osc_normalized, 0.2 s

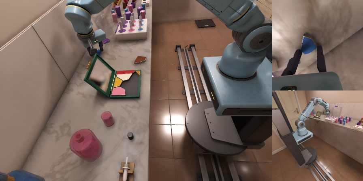R 725 5 909, 16 -16 -97, 74 68 1, 45. Base. Camera 432 563 1261, 14 -66 -74, -99 -8 -12

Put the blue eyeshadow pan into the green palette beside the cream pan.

[0.000, 0.002, 0.062, 0.000, 0.000, 0.000, -0.10, 0.000, 0.000, 0.000]
